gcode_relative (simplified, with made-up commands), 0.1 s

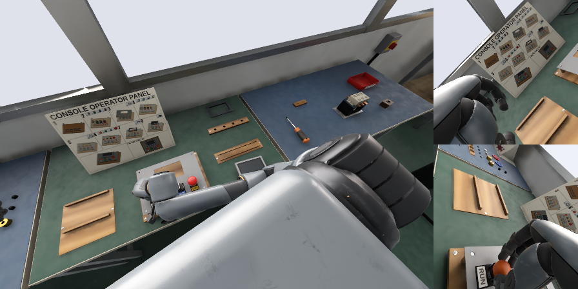R 382 91 88, 1 0 -100, 77 64 1, 19, tips 17 29 123, 25 66 125, 6 65 124, -14 43 56. L 419 393 291, 0 0 -100, -91 42 0, 19, tips 18 -21 108, 26 -70 109, 6 -44 75, -13 -40 67. Base. Head -33 57. Camera 109 -37 715, 45 -29 -84, -54 -84 0

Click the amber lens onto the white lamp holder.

T1 G91 G1 X0.3 Y0.0 Z-2.4 A0.0 B0.0 C0.0 S4.7
T2 G91 G1 X0.0 Y0.0 Z0.0 A0.0 B0.0 C0.0 S19.5
